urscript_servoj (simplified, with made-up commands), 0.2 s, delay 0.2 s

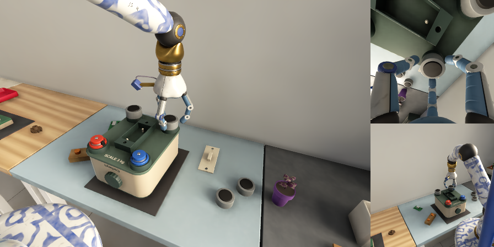R joints -28 29 -37 95 19 62 -22, 534 7 172, 0 0 -100, 99 13 0, 60, tips 0 -38 147, 33 19 147, -33 19 146. Torso joints 542. Base. Camera 133 -267 495, 72 39 -57, 51 -86 5
servoj([-0.4899, 0.5135, -0.6440, 1.6542, 0.3381, 1.0903, -0.3784])
rq_move(147)
set_thumb([0.000, -0.038, 0.147])
set_index([0.033, 0.019, 0.147])
set_middle([-0.033, 0.019, 0.146])
set_torso([0.542])
set_base([0.000, 0.000, 0.0000])

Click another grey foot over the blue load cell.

servoj([-0.4811, 0.4869, -0.6520, 1.6162, 0.3156, 1.1491, -0.3775])
rq_move(142)
set_thumb([0.000, -0.040, 0.147])
set_index([0.034, 0.020, 0.147])
set_middle([-0.033, 0.020, 0.147])
